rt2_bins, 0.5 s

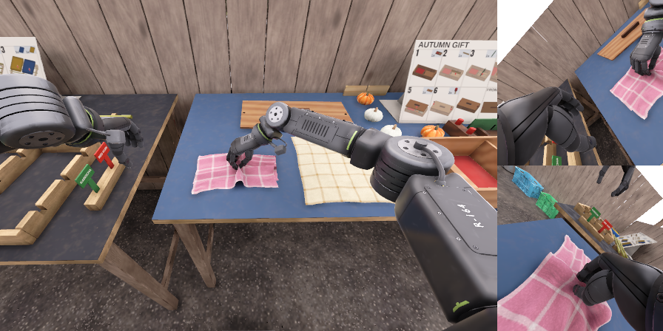R 576 30 23, -1 13 -99, -7 99 13, 0, tips 13 38 101, 18 49 105, 4 51 104, -11 47 102, -23 48 92. L 464 254 182, 9 0 -100, -100 -1 -9, 46, tips 12 -10 104, 18 -68 106, 3 -68 105, -11 -69 102, -23 -70 92. Base. Head 0 46. Camera 134 1 483, 69 0 -72, 0 -100 0

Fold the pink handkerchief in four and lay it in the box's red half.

0 128 129 153 118 128 128 255 128 129 128 128 128 128 128 127 128 128 127 128 128 127 128 128 128 128 128 128 128 109 128 128 128 128 128 128 128 128 128 128 128 128 128 128 128 128 128 128 128 128
